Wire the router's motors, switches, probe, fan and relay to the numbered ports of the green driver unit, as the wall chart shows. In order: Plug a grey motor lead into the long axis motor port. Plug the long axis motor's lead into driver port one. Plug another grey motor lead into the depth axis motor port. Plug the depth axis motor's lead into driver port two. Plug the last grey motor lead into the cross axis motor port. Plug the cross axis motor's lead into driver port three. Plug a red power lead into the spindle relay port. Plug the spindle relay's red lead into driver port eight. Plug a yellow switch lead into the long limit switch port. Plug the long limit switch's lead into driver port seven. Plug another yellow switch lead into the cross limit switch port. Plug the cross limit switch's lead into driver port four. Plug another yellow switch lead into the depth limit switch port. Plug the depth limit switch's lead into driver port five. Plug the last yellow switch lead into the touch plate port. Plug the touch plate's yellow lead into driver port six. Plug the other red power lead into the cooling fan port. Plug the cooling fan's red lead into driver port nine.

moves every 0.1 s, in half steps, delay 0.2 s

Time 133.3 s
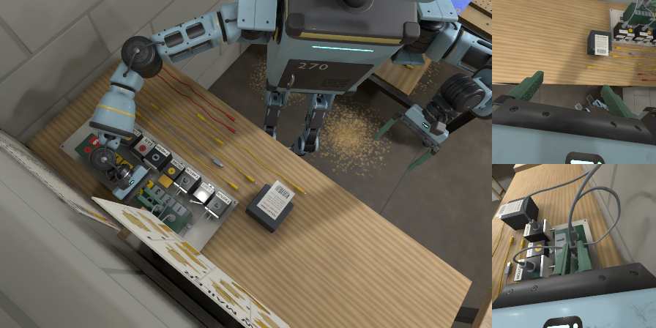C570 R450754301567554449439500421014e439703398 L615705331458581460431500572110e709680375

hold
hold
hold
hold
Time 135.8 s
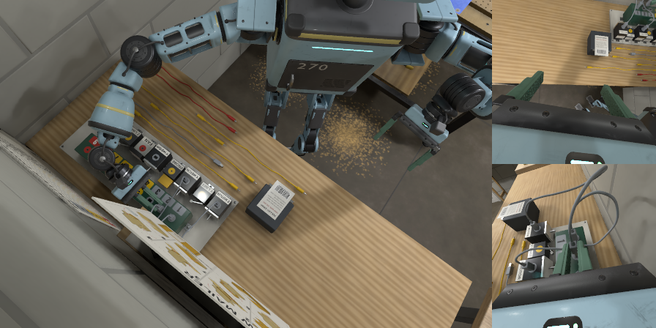C570 R450753301568552448439500421014e438702399 L615705331458581459431500572110e709679375

hold
hold
R500500502
R498500501
R498504501
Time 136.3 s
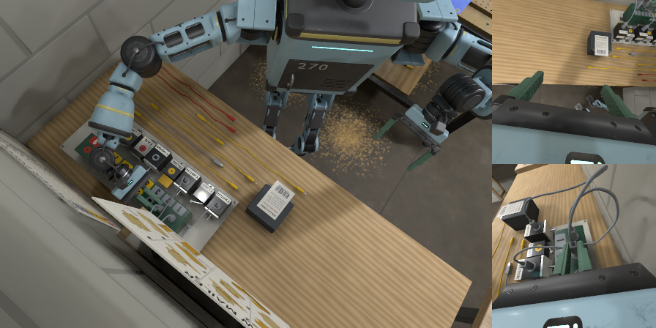C570 R449753301568552448439500421014e438702398 L615705331458581459431500572110e709679375

R500508500
R500512500
R500512500
hold
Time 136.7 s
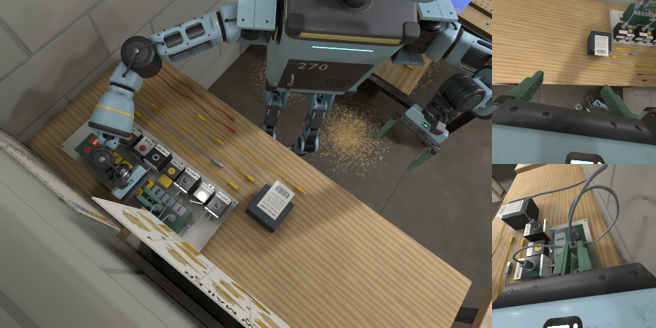C570 R449754301568552448439500421014e438702398 L615705331458581459431500572110e709679375

hold
R500514500
R500522500
R500528500
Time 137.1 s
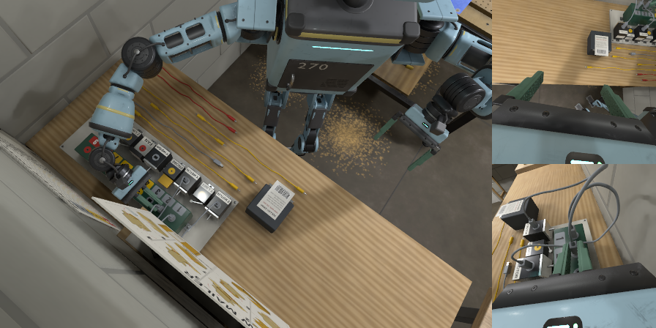C570 R449755301568552448439500421014e439703398 L615705331458581459431500572110e709679375

R500532500
R500530500
hold
hold
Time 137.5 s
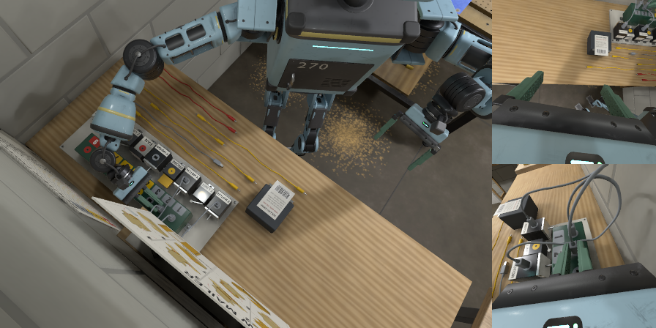C570 R449757301568550447439500421014e439704397 L615705332457581459431500572110e709679375

hold
R500512500
R500502500505500503514
R500500500503500503500
hold
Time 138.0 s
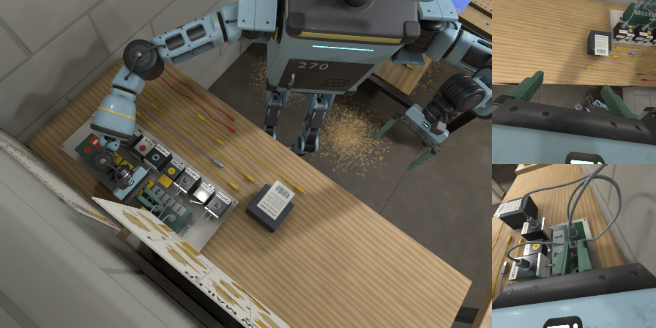C570 R449757301568550447439500421014e439704397 L615705332457581459431500572110e709679375

hold
R500498502
R492492506
R480482514
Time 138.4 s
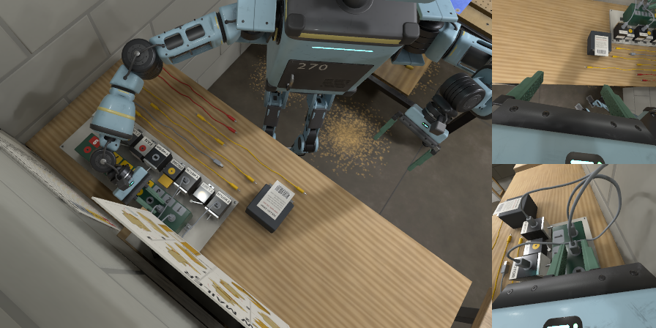C570 R449757301568552448439500421028e439704398 L615705331458581459431500572110e709679375

R465466525
R455450534502502499500
R455434534515512495500
R464426529526524494500
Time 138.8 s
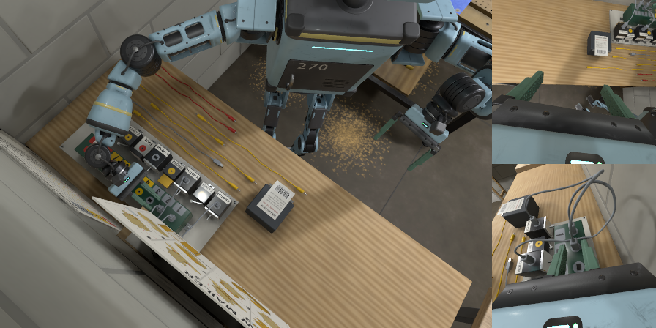C570 R446754303568552448439500421028e438701401 L615705331458581459431500572110e709679375

R481426520533530491500
R499434514537532490500
R519448515539532491500
R535460519537534490500
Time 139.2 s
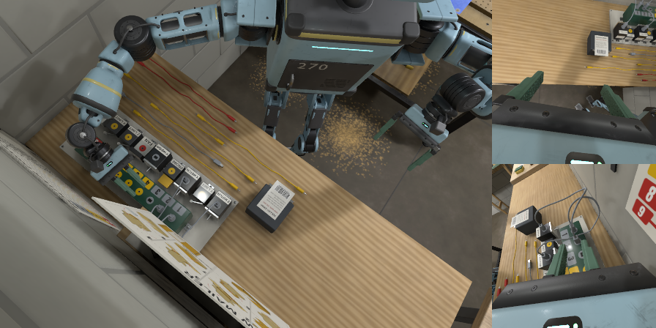C570 R437737311562558448428516432028e434694409 L614705331458581459431500572110e709679375

R542470520537534490500
R548476522538534488500
R550482522540534489500
R550484522540536489500
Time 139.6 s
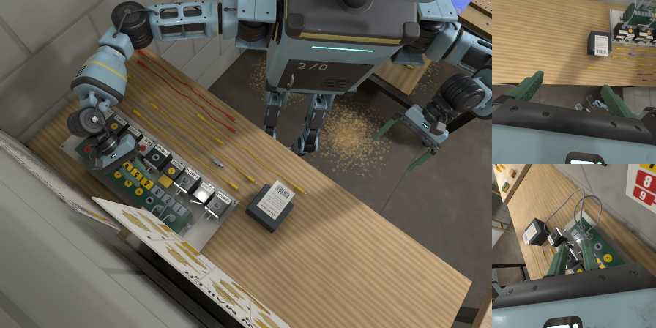C570 R444727314554569451416537460028e433690416 L615705331458581459431500572110e709679375

R552484523542536489500
R554486525544536488500
R556486524544538488500
R556486524542538489500
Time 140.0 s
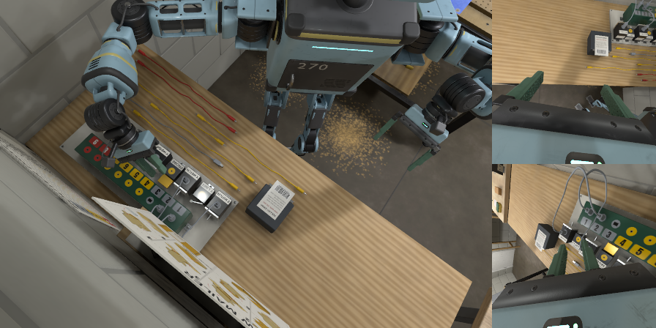C570 R455723320548578460414550496028e433689418 L615705331458581459431500572110e709679375

R556486526542538489500
R556488526544538488500
R558488526544538488500
R559486527544538488500
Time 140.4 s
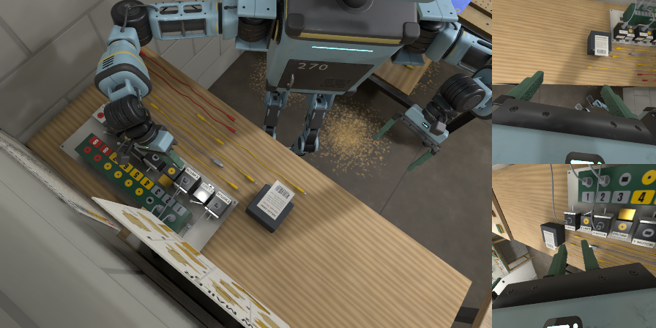C570 R467720325545585474423552537028e433688415 L615705331458581459431500572110e709679375

R561484527542538489500e504492474
R563484527542538489500
R565482528542536487500
R569482529542536487500
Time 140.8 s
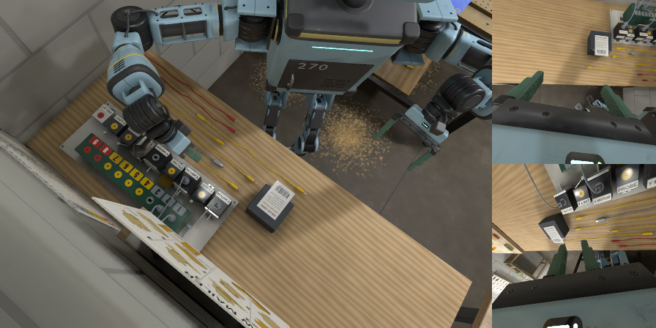C570 R480717331547587489443540572028e434688410 L615705331458581459431500572110e709679375

R575482530542536489500
R575482530540536489500
R566482526533528491500
R549486520524520495500
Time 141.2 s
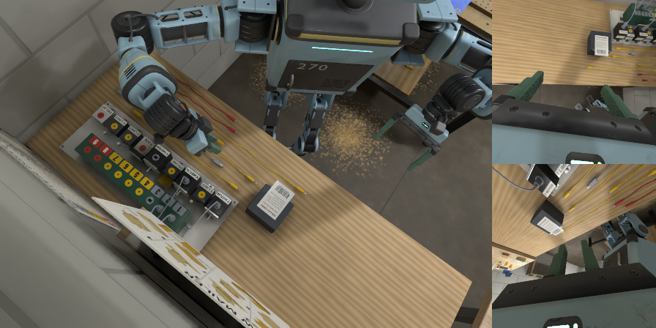C570 R496713338553585503469517594028e435687404 L614705331458581459431500572110e709679375

R526494510511510496500
R508498502
R500500500
hold
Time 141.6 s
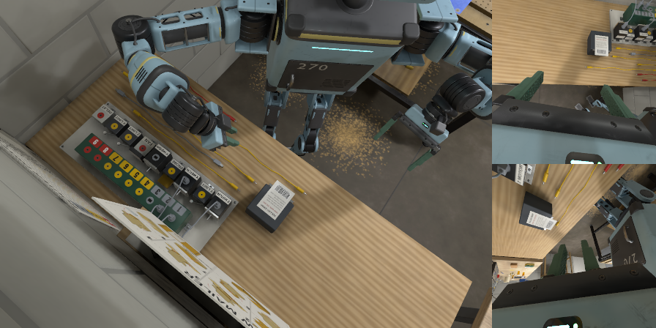C570 R507710342558581509485500599028e436686401 L615705331458581459431500572110e709680375

hold
R490528506500508498500
R478556513501518496500
R471576518499530494500
R467588519498538493500
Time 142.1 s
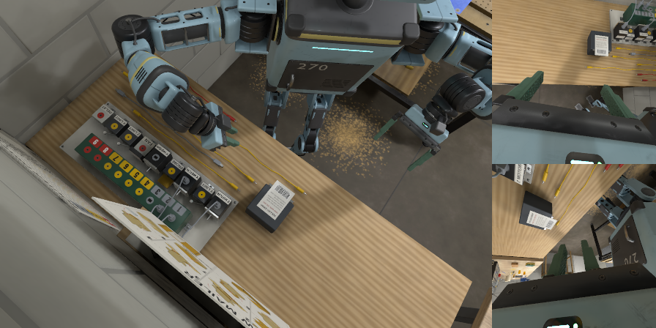C570 R506713342559581507487500599028e436687403 L615705331458581459431500572110e709679375

R467594519498544493500
R470592515498546491500
R474594512498546491500
R478596507498546493500
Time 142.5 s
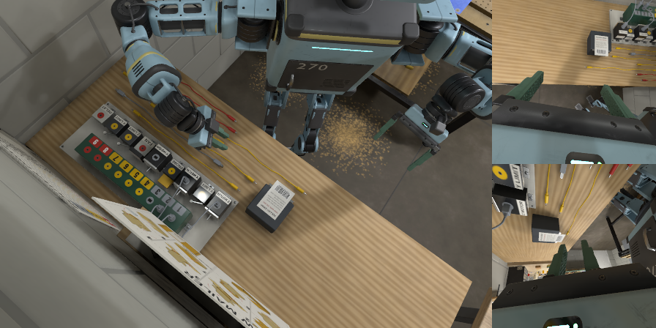C570 R499732346562578490514501599028e433689422 L614705331458581459431500572110e709680375

R485602501498544493500e502506525
R492602498498538493500
R497584497497526495500
R499562498499516498500
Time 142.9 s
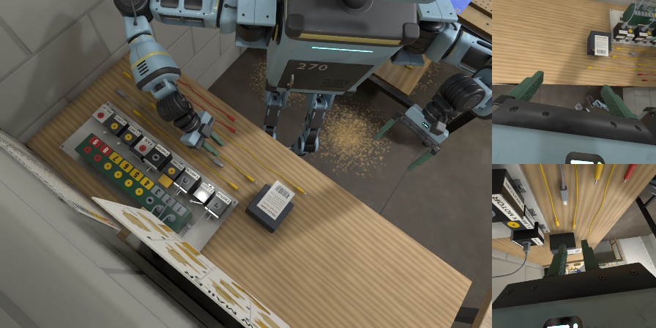C570 R494753348560574468547500588028e433688433 L615705331458581459431500572110e709680375

R498536500
hold
hold
hold
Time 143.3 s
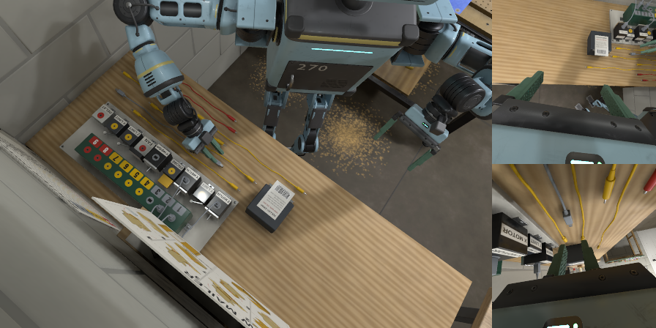C570 R494768347557572459559500581028e433690430 L615705331458581459431500572110e709680374

hold
R498538500505504505500
R496574501508508510500
R498570501504506507500
R500546500
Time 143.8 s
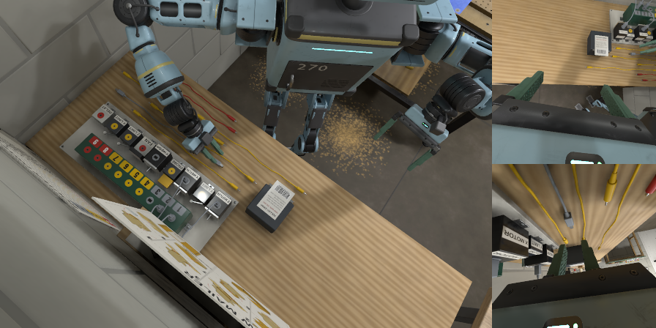C570 R493771347555573460560500580028e433691428 L615705331458581459431500572110e709680374

R498530500
R500518500
R500508500
R500508500502500500472
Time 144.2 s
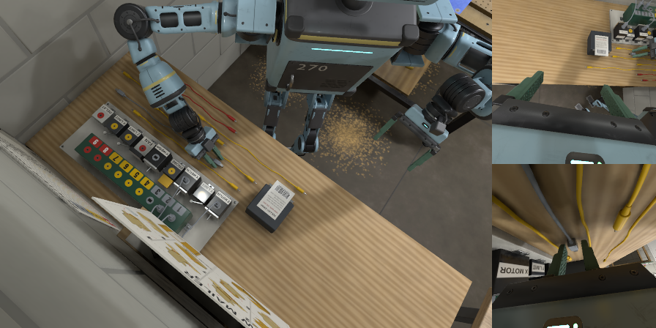C570 R493783347552576460562500579028e433695422 L615705331458581459431500572110e709680374

hold
hold
hold
hold
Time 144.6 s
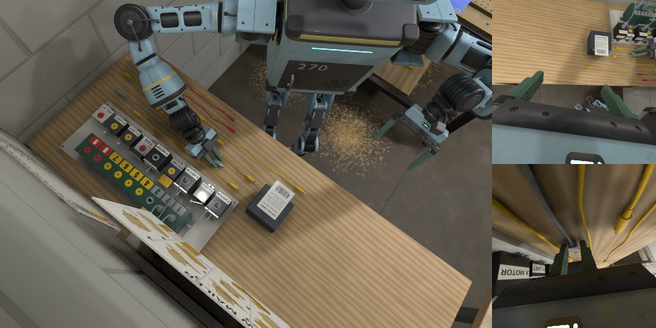C570 R493783347551576459562500579015e433695422 L615705331458581459431500572110e709680374

hold
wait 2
R502492500
R500476500500498502500
R499450498492486508500
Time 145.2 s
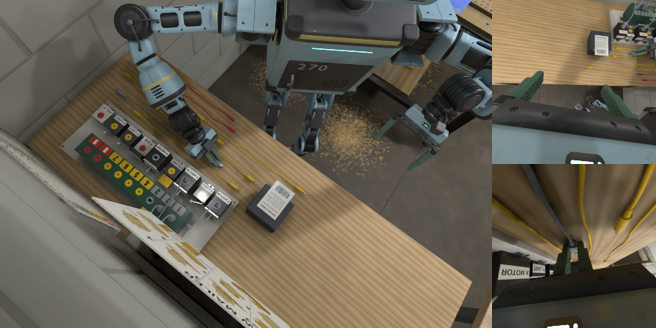C570 R493783347551576460562500579014e433695422 L615705331458581459431500572110e709680374

R498436501484472515500
R494438501479462520500
R488448499476456521500
R482454500474452523500
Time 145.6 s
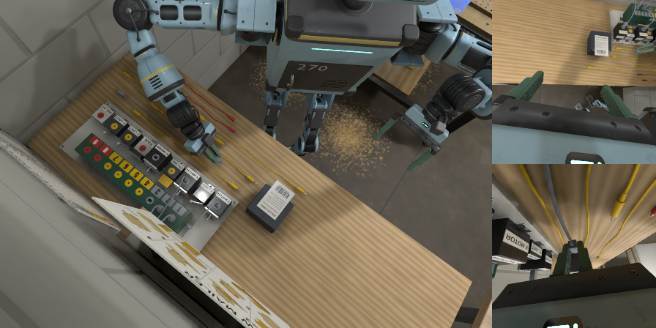C570 R492772347551577461549512586014e433691427 L615705331458581459431500572110e709680374

R475460500474452523500
R473464500473452520500e501496523
R471468499473452520500e501500521
R472470497471452520500e502500517
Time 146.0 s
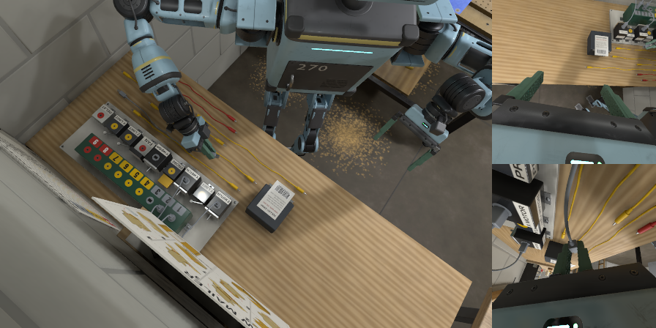C570 R488762348551578464513535593014e433688432 L615705331458581459431500572110e709680374

R473480502473452520500
R472472497471452520500
R468472496469452519500
R467478498469454517500
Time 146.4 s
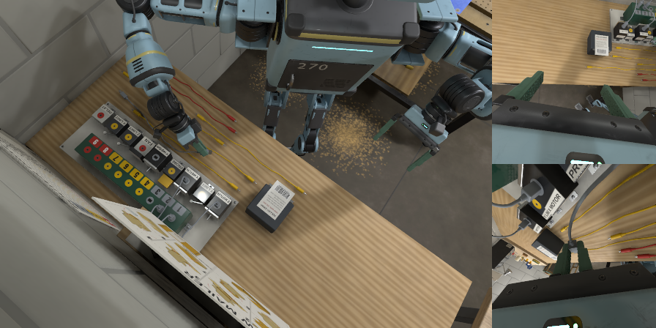C570 R482755347552578466473553581014e433688437 L615705331458581460431500572110e709680375

R467480498469454517500
R467480498469454517500
R467482498467454517500
R466486498467454517500
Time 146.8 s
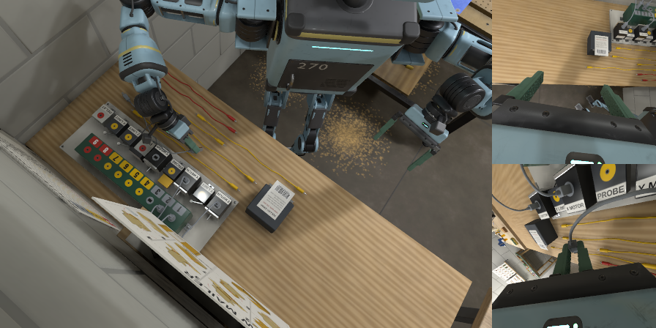C570 R475750347553578466442563552014e434688439 L615705331458581459431500572110e709679375

R466488498467454517500
R464488497465454518500e501512504
R462490497463456518500
R461494499463456516500
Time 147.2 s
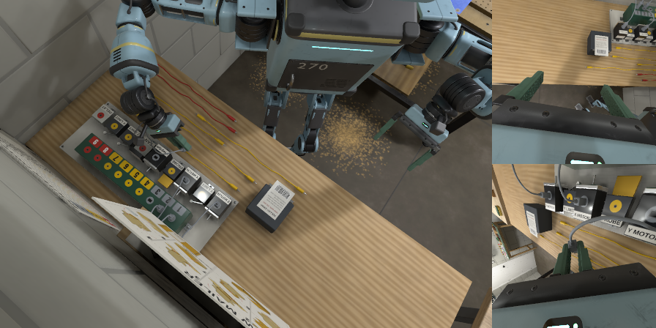C570 R467747347555576466422562511014e434688441 L615705331458581459431500572110e709679375

R459498498465456518500
R458498496463458518500
R457500498463458518500
R453504497462460520500
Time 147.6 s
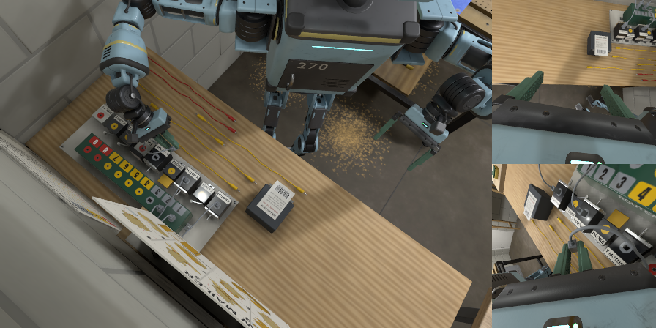C570 R458745346557574464418548468014e434690442 L615705331458581459431500572110e709679375

R451506497460460521500
R451516497460462521500
R454524495464466522500
R468538496473474518500e498512489
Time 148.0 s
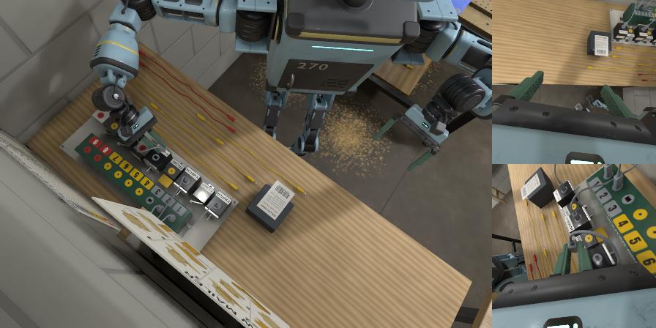C570 R448746346558571460428522434014e434691441 L615705331458581459431500572110e709679375

R484546500483484512500
R494538501490492506500
R498522500
R500512500
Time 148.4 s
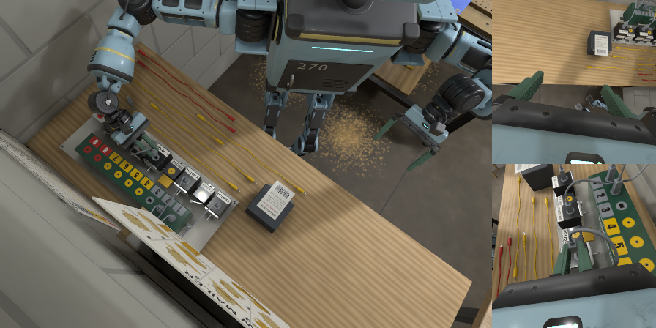C570 R442755345557570457439501421014e434693439 L615705331458581459431500572110e709680375

hold
hold
hold
hold
R495504505495500495500
